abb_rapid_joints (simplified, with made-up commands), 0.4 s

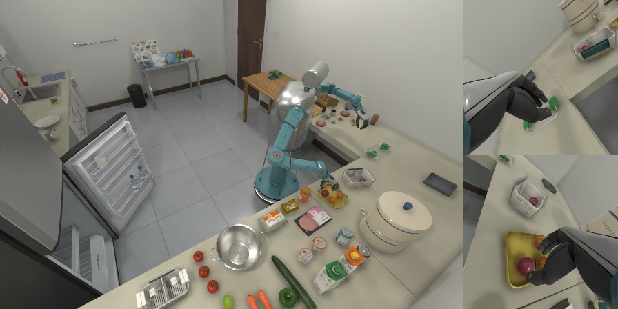R joints -12 64 1 115 57 -46 2, 408 -381 821, 0 0 -100, 94 34 0, 53, tips 15 13 125, 22 81 126, 4 81 125. L joints 58 64 -54 116 61 -53 19, 516 248 958, 13 -7 -99, -86 49 -14, 14, tips 15 -32 125, 21 -61 126, 4 -61 125. Torso joints 299. Base. Camera 262 -1455 1950, -35 64 -68, 88 47 -1
T_ROB_R: MoveAbsJ [-11.6,63.6,0.7,114.7,57.3,-46.4,2.4], v10, fine, tool0;
T_ROB_R: g_MoveTo 53.2;
T_ROB_R: Set_thumb [15.1,12.6,124.6];
T_ROB_R: Set_index [21.5,80.5,125.6];
T_ROB_R: Set_middle [4.1,81.0,125.1];
T_ROB_L: MoveAbsJ [57.7,64.4,-53.8,115.7,61.3,-52.8,19.3], v10, fine, tool0;
T_ROB_L: g_MoveTo 14.1;
T_ROB_L: Set_thumb [15.1,-32.0,124.8];
T_ROB_L: Set_index [21.1,-61.0,125.7];
T_ROB_L: Set_middle [4.4,-61.1,125.1];
Set_torso [299.2];
Set_base [0.0,0.0,0.0];

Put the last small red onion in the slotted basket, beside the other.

T_ROB_R: MoveAbsJ [-8.5,62.8,-4.8,109.3,61.8,-42.6,-7.1], v80, fine, tool0;
T_ROB_R: g_MoveTo 59.7;
T_ROB_R: Set_thumb [15.1,9.6,124.7];
T_ROB_R: Set_index [21.5,84.5,125.6];
T_ROB_R: Set_middle [4.1,84.0,125.0];
T_ROB_L: g_MoveTo 14.2;
T_ROB_L: Set_thumb [15.1,-32.1,124.8];
T_ROB_L: Set_middle [4.4,-61.0,125.1];
Set_base [0.1,-0.2,0.0];
